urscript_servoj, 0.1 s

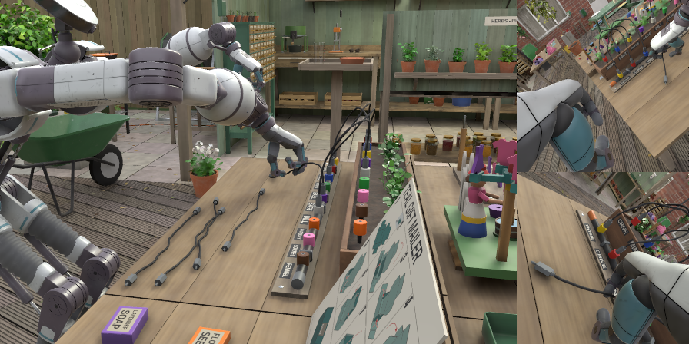R joints 134 13 -108 96 55 -59 55, 787 165 39, 16 -20 -97, 79 61 0, 11, tips 24 35 133, 26 81 135, 9 54 93. L joints 148 101 -93 117 91 -73 7, 565 556 236, -1 0 -100, -98 18 1, 10, tips 24 -37 133, 26 -80 135, 8 -54 93. Torso joints 286. Base. Camera 1030 -1326 499, -21 94 -28, 98 22 -1
servoj([2.3343, 0.2310, -1.8908, 1.6748, 0.9681, -1.0308, 0.9649]) # right
rq_move(230) # right
set_thumb([0.024, 0.035, 0.133]) # right
set_index([0.026, 0.081, 0.135]) # right
set_middle([0.009, 0.054, 0.093]) # right
servoj([2.5905, 1.7590, -1.6164, 2.0433, 1.5929, -1.2707, 0.1170]) # left
rq_move(235) # left
set_thumb([0.024, -0.037, 0.133]) # left
set_index([0.026, -0.080, 0.135]) # left
set_middle([0.008, -0.054, 0.093]) # left
set_torso([0.286])
set_base([0.000, 0.000, 0.0000])

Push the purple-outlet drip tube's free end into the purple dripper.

servoj([2.3368, 0.2309, -1.8882, 1.6754, 0.9718, -1.0331, 0.9630]) # right
rq_move(229) # right
set_index([0.026, 0.080, 0.135]) # right
set_base([0.000, 0.000, 0.0002])
